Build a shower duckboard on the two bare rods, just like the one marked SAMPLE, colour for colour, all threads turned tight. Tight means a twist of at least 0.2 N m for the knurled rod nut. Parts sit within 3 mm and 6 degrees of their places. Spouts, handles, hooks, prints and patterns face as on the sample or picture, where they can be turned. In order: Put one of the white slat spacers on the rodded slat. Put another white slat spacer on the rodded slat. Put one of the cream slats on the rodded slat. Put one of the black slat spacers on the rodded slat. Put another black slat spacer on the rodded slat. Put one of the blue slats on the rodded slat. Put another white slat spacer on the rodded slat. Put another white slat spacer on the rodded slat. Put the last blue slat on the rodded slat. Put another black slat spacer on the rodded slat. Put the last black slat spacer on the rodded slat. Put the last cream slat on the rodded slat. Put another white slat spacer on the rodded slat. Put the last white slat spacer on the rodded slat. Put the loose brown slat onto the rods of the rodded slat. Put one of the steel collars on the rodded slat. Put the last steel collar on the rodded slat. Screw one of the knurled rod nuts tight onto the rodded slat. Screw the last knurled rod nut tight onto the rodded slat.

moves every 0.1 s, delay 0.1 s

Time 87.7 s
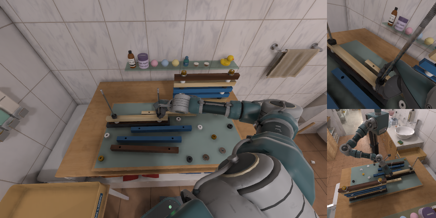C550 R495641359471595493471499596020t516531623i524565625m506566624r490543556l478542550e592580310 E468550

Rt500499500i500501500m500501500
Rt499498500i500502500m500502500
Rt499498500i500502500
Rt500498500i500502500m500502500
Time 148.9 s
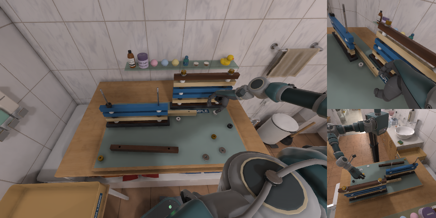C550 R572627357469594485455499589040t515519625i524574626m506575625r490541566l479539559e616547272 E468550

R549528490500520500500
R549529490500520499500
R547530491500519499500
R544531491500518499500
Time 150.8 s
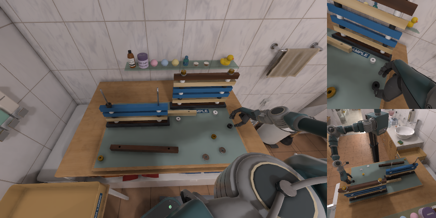C550 R603648353466594499497500600040t515519625i524574626m506575625r490541566l479539559e618555263 E468550

R496524498e498525502
R496527499e498528503
R498521499e498522503
R499512499e499513504
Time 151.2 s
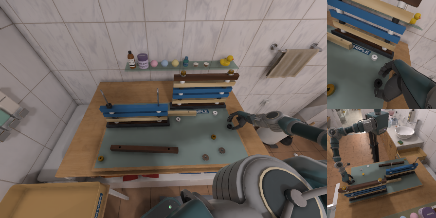C550 R601657352466594499497500600040t515519625i524574626m506575625r490541566l479539559e617563264 E468550

Re499506501
hold
hold
Rt500503500i500496500m500498501
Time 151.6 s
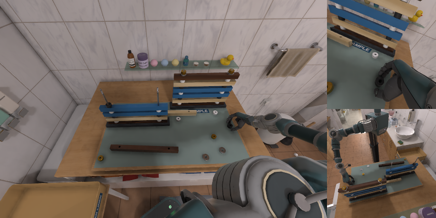C550 R602659353466594500497499600040t515519625i524574626m506575625r490541566l479539559e617564264 E468550

Rt500506500i500494500m500492501
Ri500494500m500490501
Rt500505500i500494500m500494500
Rt500504500m500496500
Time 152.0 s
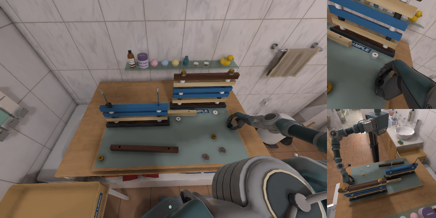C550 R602659353466594500497499600028t515525625i524568626m506567626r490541566l479539559e617564264 E468550

Rt500501499m500498499
Rt500507498i500495498m500494498r500500499l500500499
Rt501515496i499492497m500491497r500500497l500500497
R498497499t502522493i498489496m499490496l501500497
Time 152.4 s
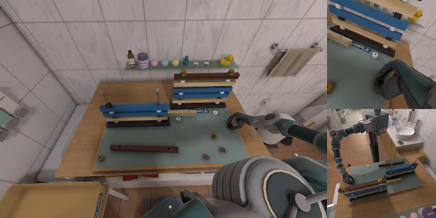C550 R602659353466594500497499600022t515527624i524564625m506564625r490541566l479539559e617564264 E468550

R493485500499498500500t502516496i499493498m499494498r500500497l501501497
R486472502500495500500t502515496r500500497l501501497
R474464504500490500500t502514496r500500497
R464463506500487500500t502512496r500500497l500500498
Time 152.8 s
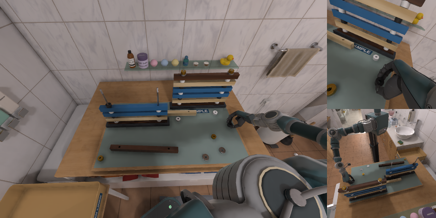C550 R598652353466594498492500600021t515528624i524564625m506564625r490540561l479540555e618557264 E468550

R455465508500484500500t501511497i499494498m500495498r500501497l500500498
R452469509500483500500m500496499l500501498
R451470509500483500500r500501498l500501498
R452470508500485501500r500501498
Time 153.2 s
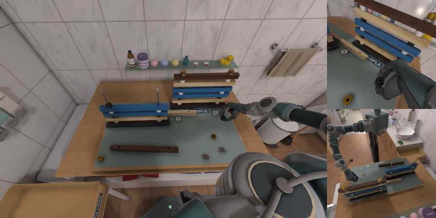C550 R581638356468594490470500595021t515528624i524564625m506564625r490541558l479541552e617551270 E468550

R453468507500487501500m500495498l500501499
R453467506500489501500
R453467505500490500500r499501499
R454467505500490500500
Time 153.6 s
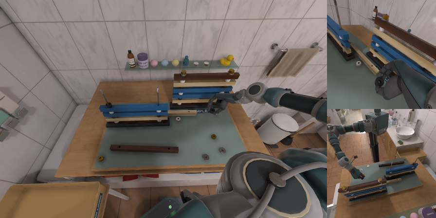C550 R563625358470594485454500589021t515528624i524564625m506564625r490542557l478542551e616548275 E468550

R454467505500491500500
R454466505500492501500t502512497i499493498
R454466504500493501500
R455465504500493500500
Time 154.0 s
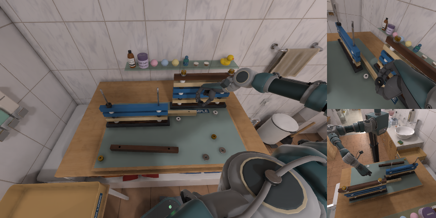C550 R544612360472594481443500582021t515528624i524564625m506564625r490543556l478542551e613548283 E468550

R455465503500493500500
R455466503500493501500
R454467503500493501500
R454467503500494500500
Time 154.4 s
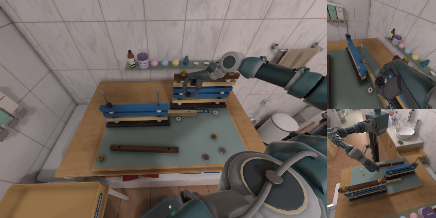C550 R527598362474594478435500576021t515528624i524564625m506564625r490543556l478542551e608551295 E468550

R453467504500494500500
R453469503500494501500
R451474502500495501500
R452481501500497500500
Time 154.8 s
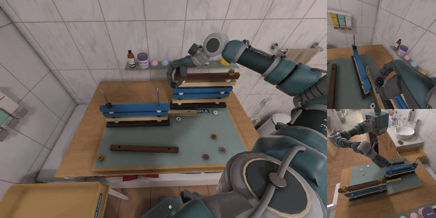C550 R508586364476594476429500570021t515528624i524564625m506564625r490543556l478542551e598554309 E468550

R462494500
R476505499
R490507498
hold
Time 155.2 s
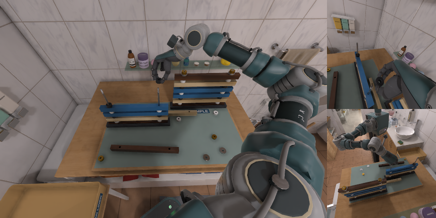C550 R495584364477594475427500569021t515528624i524564625m506564625r490543556l478542551e592556316 E468550

R500500498
hold
hold
hold
R500500498
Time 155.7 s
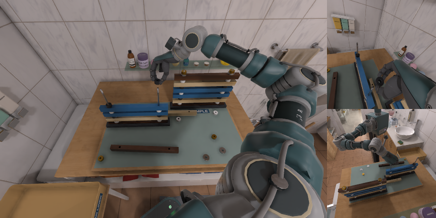C550 R495585364476594475428500569021t515528624i524564625m506564625r490543556l478542551e592556316 E468550

R500500497
hold
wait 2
R500500493
R500501487501500499500
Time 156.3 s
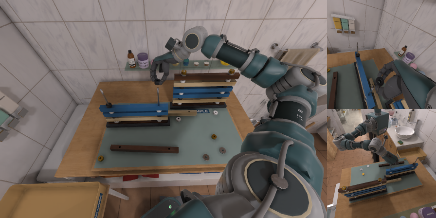C550 R495585363476594475428500569021t515528624i524564625m506564625r490543556l478542551e592556316 E468550

R501502486502500499500
R500502489
R500503494
R499503497
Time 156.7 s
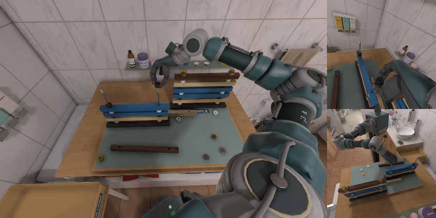C550 R495586360477595477428499569021t515528624i524564625m506564625r490543556l478542551e594556314 E468550

R499504499
R499505498
R500508498
R500511498
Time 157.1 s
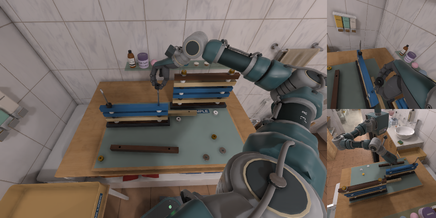C550 R495588359477595477428499569021t515528624i524564625m506564625r490543556l478542551e594556314 E468550

R500520499
R500529499
R500538498
R499543498e502502499
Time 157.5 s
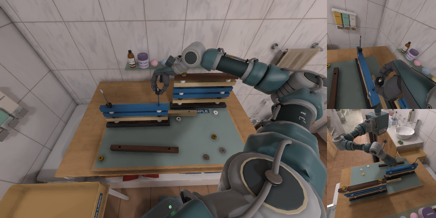C550 R495600360477595477428499569021t515528624i524564625m506564625r490543556l478542551e595558313 E468550

R499543498
R499537498501500500500
R500528497t501512497i498493498m501496499
R500517498
